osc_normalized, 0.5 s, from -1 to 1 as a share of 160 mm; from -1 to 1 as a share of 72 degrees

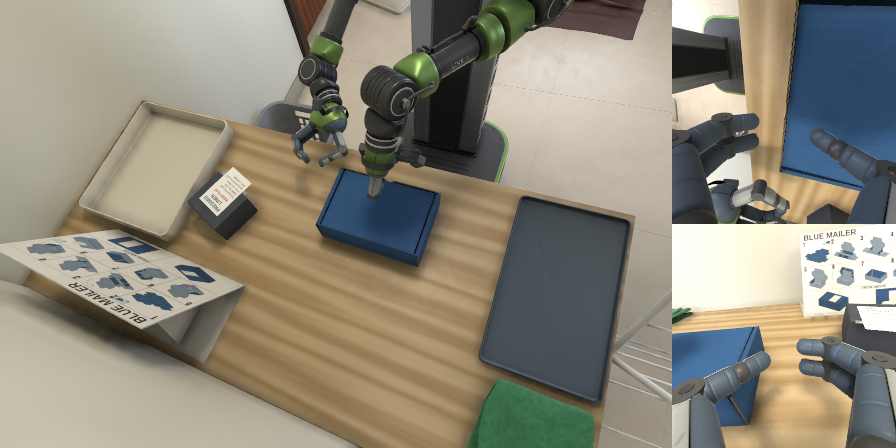R 471 -179 103, 99 1 -17, 1 -100 0, 26, tips 0 -22 130, 12 21 130, -12 22 130. L 449 -6 107, -19 -7 -98, 98 0 -19, 49, tips 0 35 131, 12 -32 130, -12 -32 131. Base. Camera 850 205 884, -30 -31 -90, -38 90 -19

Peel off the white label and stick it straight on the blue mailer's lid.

[-0.002, 0.000, 0.001, 0.000, 0.000, 0.000, 0.59, 0.000, 0.000, 0.000, 0.000, 0.000, 0.000, 0.000, 0.000, 0.000, -0.001, 0.004, 0.027, 0.000, 0.000, 0.000, 0.23, 0.000, 0.000, 0.000, 0.000, 0.000, 0.000, 0.000, 0.000, 0.000, 0.000, 0.000, 0.000]
